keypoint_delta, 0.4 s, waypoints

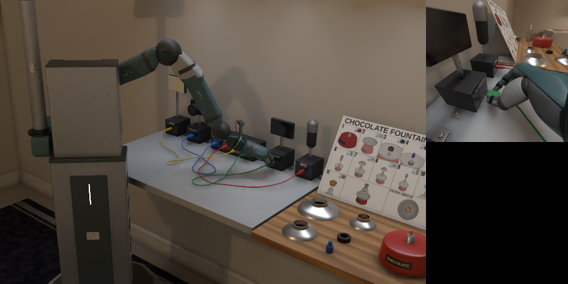R 229 905 2072, 49 75 45, 72 -5 -69, 6, tips 17 32 124, 15 63 125, 7 44 63. Base. Camera 946, 0 37 93, 100 -1 0

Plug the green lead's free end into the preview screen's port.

R508500505500502495492503504t500508498i501492498m500500500
